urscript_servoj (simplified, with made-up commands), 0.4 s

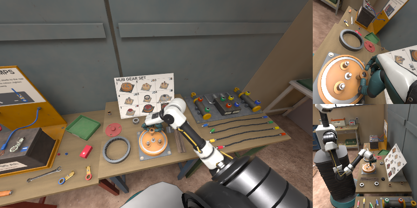R joints 2 31 129 53 -86 -24, 394 -231 70, -1 0 -100, 65 76 0, 16, tips 17 25 107, 17 67 110, 6 45 63, -10 43 56, -22 41 51. Torso joints 292. Base. Camera 98 -48 648, 57 -39 -72, -53 -85 4
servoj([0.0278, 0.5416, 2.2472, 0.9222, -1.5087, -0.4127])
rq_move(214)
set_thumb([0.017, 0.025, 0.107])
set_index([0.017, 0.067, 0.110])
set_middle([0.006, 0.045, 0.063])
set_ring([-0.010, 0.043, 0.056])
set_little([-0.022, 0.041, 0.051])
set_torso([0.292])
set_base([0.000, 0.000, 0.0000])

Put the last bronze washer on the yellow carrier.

servoj([0.0145, 0.5229, 2.2223, 0.9051, -1.4913, -0.4442])
rq_move(253)
set_thumb([0.017, 0.030, 0.104])
set_index([0.019, 0.056, 0.105])
set_middle([0.006, 0.044, 0.064])
set_ring([-0.010, 0.042, 0.056])
set_little([-0.021, 0.041, 0.052])
